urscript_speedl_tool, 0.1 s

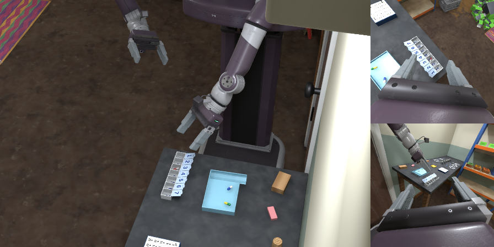R -145 1161 1481, 31 14 -94, -86 -37 -34, 94. L -21 1246 1189, -61 73 -32, -46 1 89, 75. Camera 1379, -2 71 71, 100 2 0

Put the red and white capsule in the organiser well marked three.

halt
